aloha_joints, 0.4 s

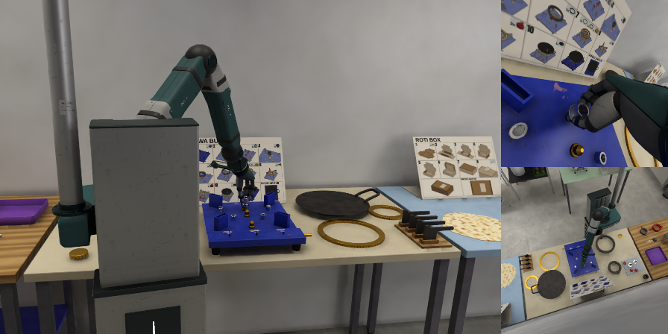R joints 50 40 117 -14 0, 414 -398 908, 0 0 -100, 64 -76 0, 21, tips 16 28 124, 24 65 125, 7 65 126. Torso joints 708. Base. Camera -1115 62 1464, 92 -29 -26, -29 -96 3
[0.872, 0.695, 2.042, -0.238, -0.003, 0.22, 0.016, 0.028, 0.124, 0.024, 0.065, 0.125, 0.007, 0.065, 0.126, 0.708, 0.000, 0.000, 0.000]

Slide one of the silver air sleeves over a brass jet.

[0.872, 0.717, 2.038, -0.258, -0.003, 0.07, 0.016, 0.041, 0.121, 0.023, 0.059, 0.123, 0.006, 0.058, 0.123, 0.708, 0.000, 0.000, 0.000]
